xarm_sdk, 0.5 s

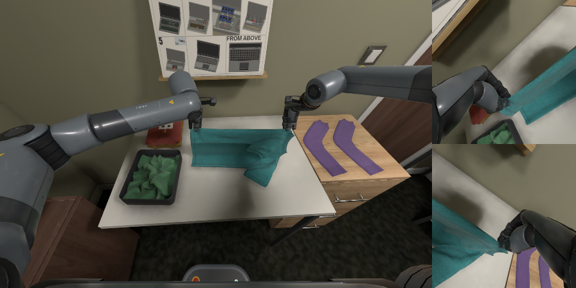R 611 -289 196, -20 1 -98, 98 -4 -20, 0, tips 16 42 124, 24 51 124, 6 50 126, -13 48 121. L 618 76 189, -20 1 -98, -98 5 20, 0, tips 14 -38 123, 24 -49 124, 6 -50 126, -13 -47 121. Base. Head 0 49. Camera 127 0 641, 66 0 -75, 0 -100 0
right.set_servo_cartesian([611.1, -288.9, 196.0, -168.5, -0.3, 87.9])
right.set_gripper_position(0)
right.move_thumb(15.6, 42.5, 123.7)
right.move_index(23.8, 50.9, 124.3)
right.move_middle(5.6, 50.5, 125.8)
right.move_ring(-12.6, 47.6, 121.2)
left.set_servo_cartesian([617.6, 75.9, 189.4, 168.2, 0.0, -92.9])
left.set_gripper_position(0)
left.move_thumb(14.4, -37.7, 123.3)
left.move_index(23.6, -49.0, 124.5)
left.move_middle(5.6, -50.0, 125.8)
left.move_ring(-12.6, -47.1, 120.9)
base.move(0.0, 0.0, 0.0)
head.move(0.0, 48.7)

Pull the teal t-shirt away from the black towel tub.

right.set_servo_cartesian([612.0, -289.1, 195.5, -168.6, -0.3, 87.9])
right.move_thumb(22.3, 78.5, 103.8)
right.move_index(21.9, 31.6, 114.1)
right.move_middle(5.6, 36.9, 118.1)
right.move_ring(-12.7, 48.3, 121.2)
left.set_servo_cartesian([618.5, 76.0, 188.9, 168.2, 0.0, -92.9])
left.move_thumb(21.4, -73.0, 105.7)
left.move_index(21.7, -27.0, 113.8)
left.move_middle(5.6, -36.4, 118.2)
left.move_ring(-12.1, -47.1, 120.9)
base.move(-0.2, 0.0, 0.0)
